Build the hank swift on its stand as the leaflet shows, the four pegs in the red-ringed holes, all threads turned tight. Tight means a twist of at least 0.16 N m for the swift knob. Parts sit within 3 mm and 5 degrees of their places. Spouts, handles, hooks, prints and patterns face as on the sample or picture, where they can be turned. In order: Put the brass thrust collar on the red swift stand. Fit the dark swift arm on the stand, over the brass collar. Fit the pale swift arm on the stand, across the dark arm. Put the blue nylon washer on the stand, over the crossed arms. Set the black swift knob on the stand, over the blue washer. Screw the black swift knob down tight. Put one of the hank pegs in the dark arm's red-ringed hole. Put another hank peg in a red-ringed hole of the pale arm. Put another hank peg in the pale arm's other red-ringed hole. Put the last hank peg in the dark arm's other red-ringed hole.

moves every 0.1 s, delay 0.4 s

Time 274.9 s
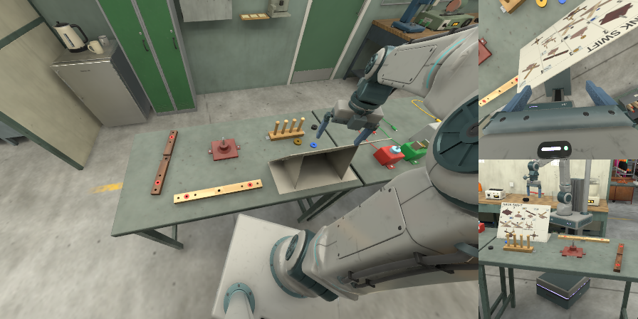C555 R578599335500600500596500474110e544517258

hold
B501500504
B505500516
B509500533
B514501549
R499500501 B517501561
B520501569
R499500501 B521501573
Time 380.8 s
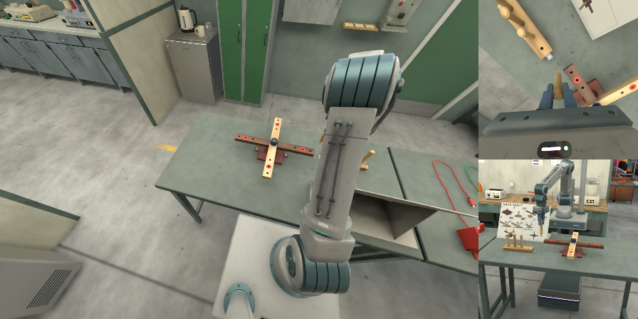C555 R594628377500600500426500433017e548539311

R447496510
R447496510
R447496510
R447496510
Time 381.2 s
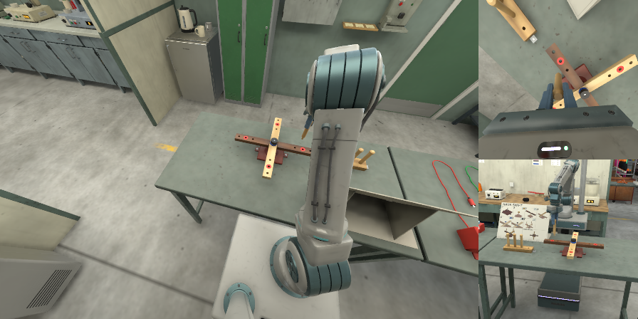C555 R572626382500600500426500433017e538536308

R447496510
R447497510
R447498510
R448501510
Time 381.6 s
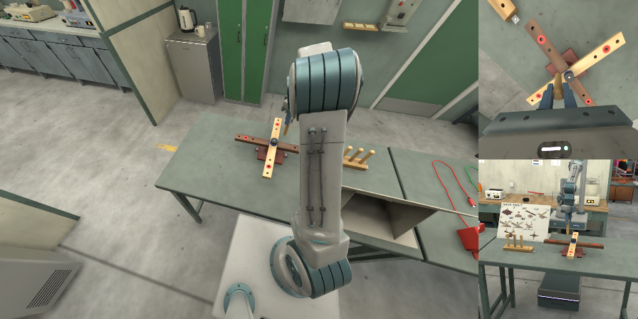C555 R550625386500600500426500433017e529536306

R448505510
R450511509
R458517508
R469521506
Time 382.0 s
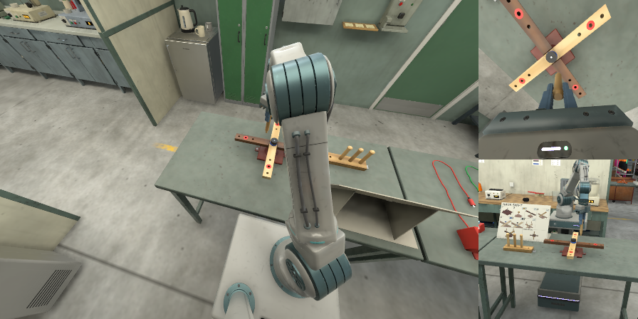C555 R528624390500600500426500433017e520538307

R482521504
R491518502
R497513500
R499508500
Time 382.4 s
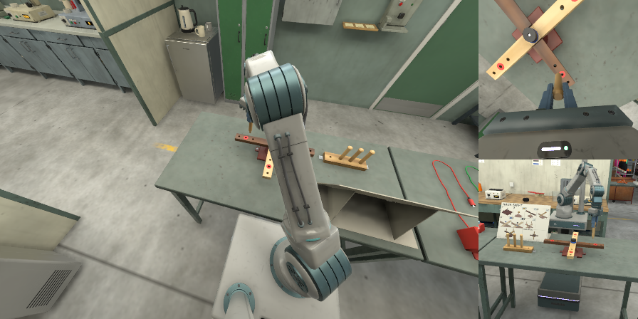C555 R508629394500600500426500433017e512543309

R500504500
hold
hold
hold
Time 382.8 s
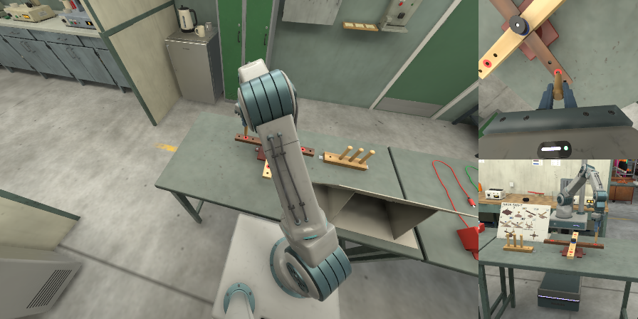C555 R505636394500600500426500433017e509547312

hold
R501501500
R501503500
R501505500
R500506500500500499500
R500506500
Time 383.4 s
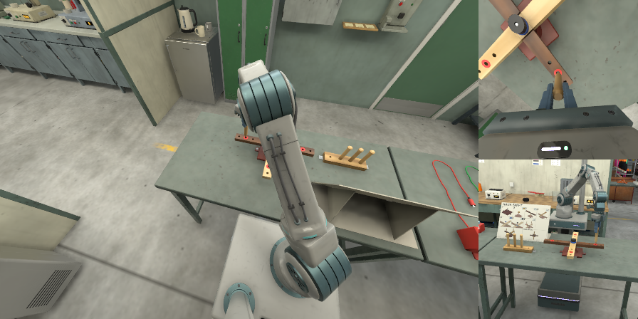C555 R504637394500600500426500433017e508547312

R500505499
R500505499
R500506500
R500507500
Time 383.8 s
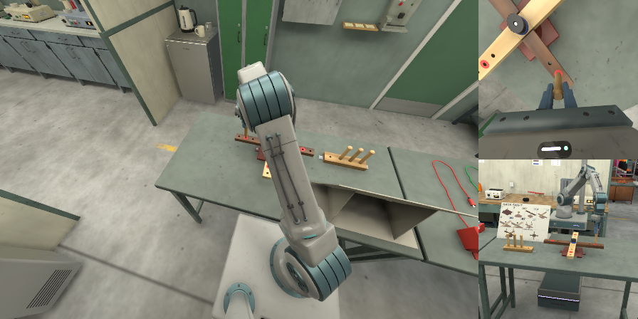C555 R505639395500600500426500433017e508548313

R501507500
R501507500
R500508500
R500509500
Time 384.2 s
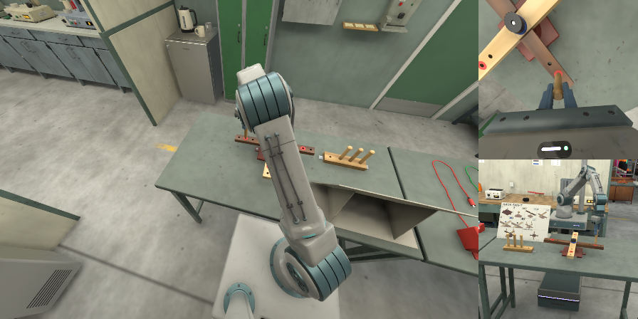C555 R505641395500600500426500433017e508549313

R500509500
R500509500
R500509500
R500510500
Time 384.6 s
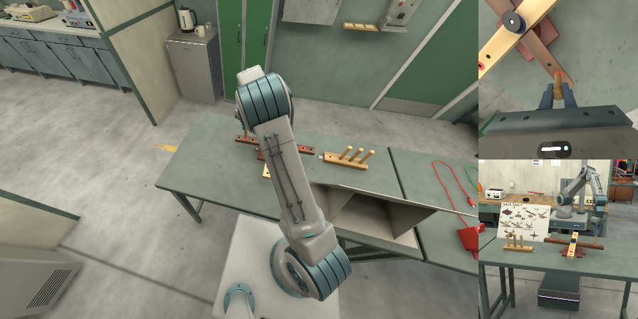C555 R505643395500600500426500433017e507549314

R500509500
R500509500
hold
hold
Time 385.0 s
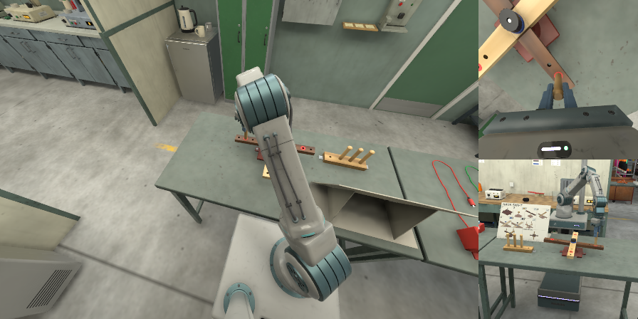C555 R505645395501600500426501433017e507550315

R501505500500500501500
R501501500500500502500
R501496499500500502500
R501492499500500502500
R501491499
R501493500
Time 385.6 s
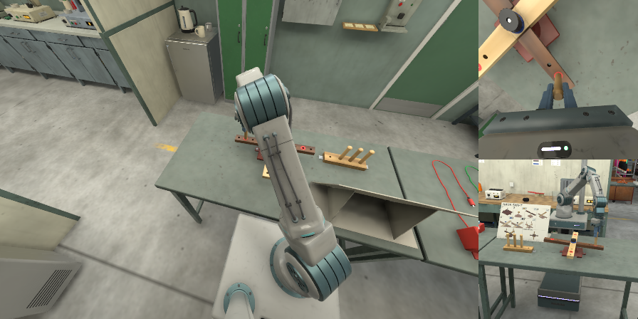C555 R505645395500600501426501433017e507550315

R499498501500500499500
R498501501500500498500
R498503500
R499503500
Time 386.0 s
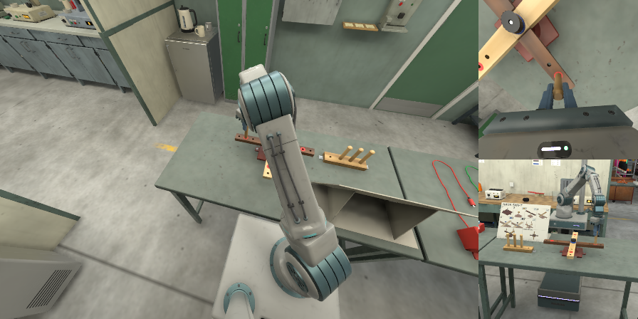C555 R505642394498600500426499433017e509548313

R500502500500500500500
hold
hold
R500500500500500500520
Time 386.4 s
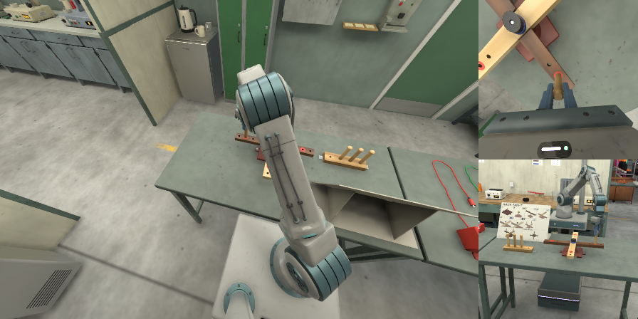C555 R505642394500600500426500433017e508549313

hold
hold
hold
hold
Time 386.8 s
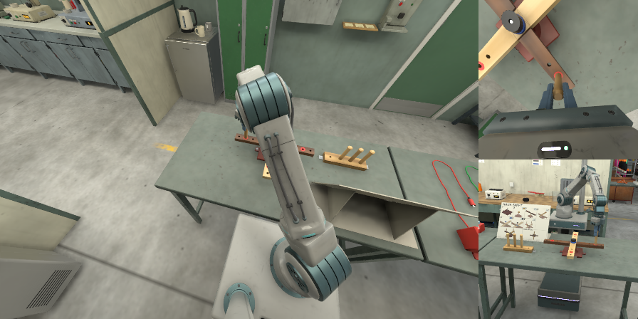C555 R505643394500600500426500433017e508549314

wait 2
R501499500
R500498500
R500493500
R500487500
R501478500
R503473499
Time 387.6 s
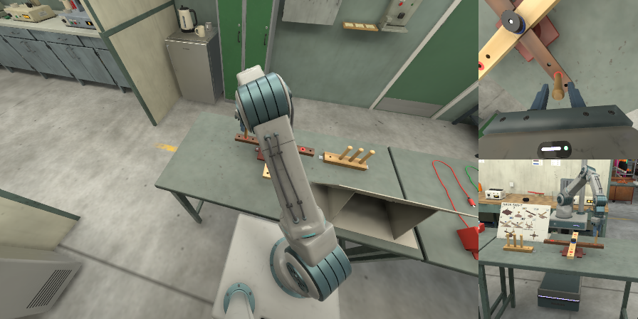C555 R505643394500600500426500433037e508549314

R513474497500499500500
R526479494
R541487492500498500500
R550494490
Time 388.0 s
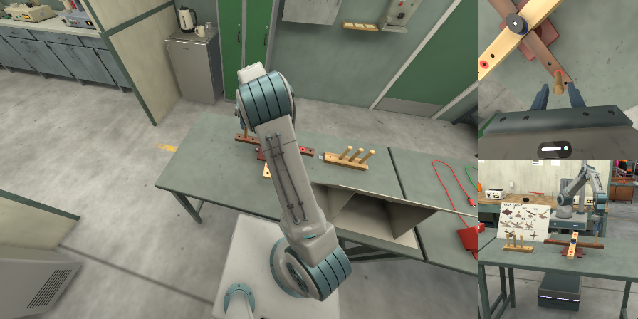C555 R505637395500600500426500433037e508548312

R553499489500498500500
R554500489500498500500
R554502489500498500500
R554503489499498500500e518495501
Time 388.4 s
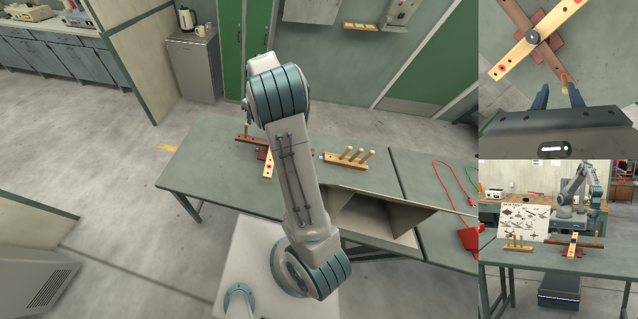C555 R515629392500600501427501431037e514542309

R553503490499498500500
R553503490500498500500
R554504489500498500500
R554503489500498500500
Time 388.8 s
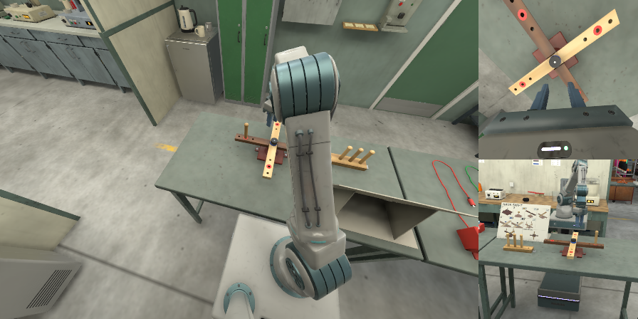C555 R537629388500600501429500429037e523538307

R553503490500498500500
R553503490500498499500
R554504489500498499500
R554504489500497500500
